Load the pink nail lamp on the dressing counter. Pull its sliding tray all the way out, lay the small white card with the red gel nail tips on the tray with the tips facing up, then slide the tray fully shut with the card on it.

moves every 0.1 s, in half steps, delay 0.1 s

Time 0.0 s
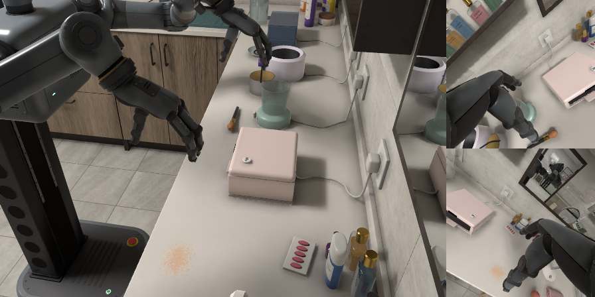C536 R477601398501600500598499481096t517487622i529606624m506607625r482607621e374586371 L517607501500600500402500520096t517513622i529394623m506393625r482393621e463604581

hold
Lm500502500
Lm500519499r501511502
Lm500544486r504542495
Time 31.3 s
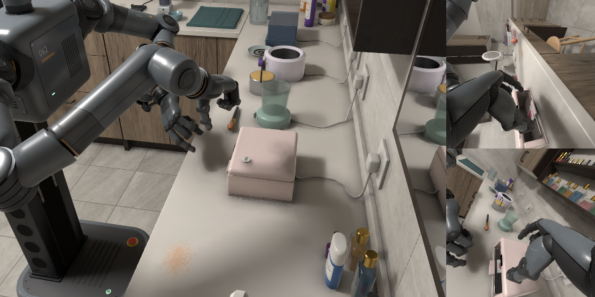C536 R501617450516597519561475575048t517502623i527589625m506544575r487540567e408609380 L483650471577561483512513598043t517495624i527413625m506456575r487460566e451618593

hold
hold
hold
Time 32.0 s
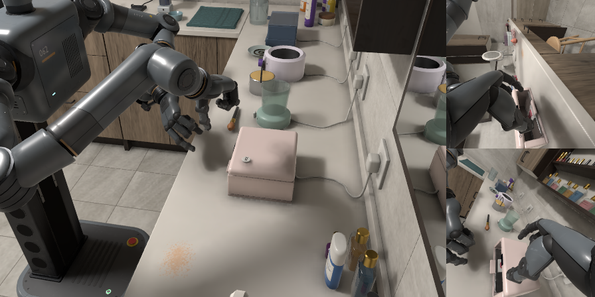C536 R502617450515597519561476575048t517502623i527589625m506544575r487540567e408609380 L483650471577561483512512598043t517495624i527413625m506456575r487460566e451618593

R500500500
hold
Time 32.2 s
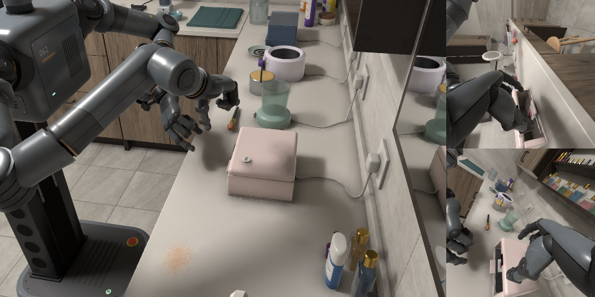C536 R502617450515597519561476575048t517502623i527589625m506544575r487540567e408609380 L483650472577561483512513598043t517495624i527413625m506456575r487460566e451618593

hold
hold
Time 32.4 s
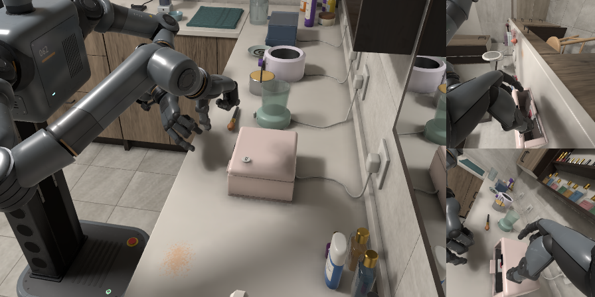C536 R502617450515597519561476575048t517502623i527589625m506544575r487540567e408609380 L483650472577561483512513598043t517495624i527413625m506456575r487460566e451618593

hold
hold
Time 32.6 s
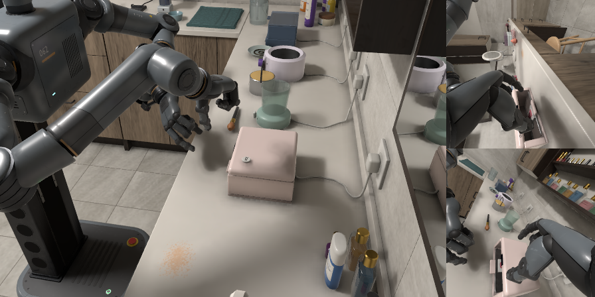C536 R502617450515597519561476575048t517502623i527589625m506544575r487540567e408609380 L483650472577561483512512598043t517495624i527413625m506456575r487460566e451618593

hold
hold
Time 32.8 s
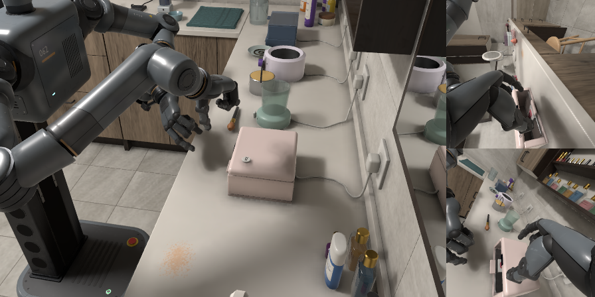C536 R502617450515597519561476575048t517502623i527589625m506544575r487540567e408609380 L483650472577561483512512598043t517495624i527413625m506456575r487460566e451618593

done
